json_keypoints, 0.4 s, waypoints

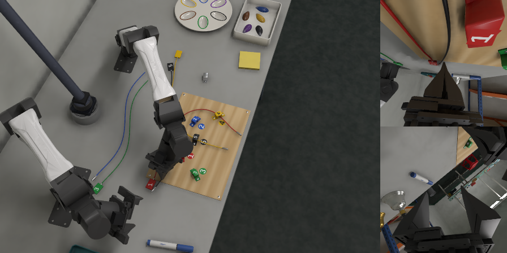R 302 -344 132, 71 32 -63, 7 86 51, 75. L 327 -176 20, -18 -62 -76, 96 -29 1, 0. Camera 578 -748 1340, -14 50 -86, 97 25 -1
{"right": {"points": [217.6, -381.9, 207.8, 298.9, -384.3, 107.6, 305.8, -303.0, 156.3]}, "left": {"points": [349.3, -101.3, 111.7, 336.9, -178.7, 20.3, 317.7, -172.9, 20.2]}}

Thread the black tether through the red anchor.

{"right": {"points": [217.5, -382.0, 207.8, 298.8, -384.4, 107.6, 305.8, -303.2, 156.3]}, "left": {"points": [347.2, -100.6, 113.2, 342.4, -179.5, 21.2, 308.0, -169.1, 21.0]}}
